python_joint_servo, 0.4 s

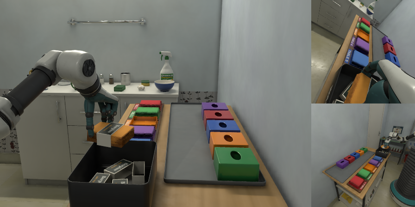R joints 7 50 124 62 -80 -6, 427 -309 184, 1 -1 -100, 82 57 0, 73, tips 15 0 124, 24 88 125, 6 89 125, -10 43 56, -22 41 51. Torso joints 399. Base. Camera 99 -1067 486, 55 79 -28, 82 -58 -1
arm.servo_j([0.114, 0.873, 2.161, 1.079, -1.389, -0.109])
arm.gripper.move(0.073)
arm.move_thumb(0.015, 0.000, 0.124)
arm.move_index(0.024, 0.088, 0.125)
arm.move_middle(0.006, 0.089, 0.125)
arm.move_ring(-0.010, 0.043, 0.056)
arm.move_little(-0.022, 0.041, 0.051)
torso.move(0.399)
base.move(0.000, 0.000, 0.000)

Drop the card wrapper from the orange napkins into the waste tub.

arm.servo_j([0.135, 0.848, 2.134, 1.074, -1.407, -0.131])
arm.gripper.move(0.058)
arm.move_thumb(0.015, 0.013, 0.125)
arm.move_index(0.024, 0.082, 0.125)
arm.move_middle(0.006, 0.083, 0.125)
arm.move_ring(-0.010, 0.044, 0.056)
arm.move_little(-0.021, 0.041, 0.051)
base.move(-0.030, 0.012, 0.000)
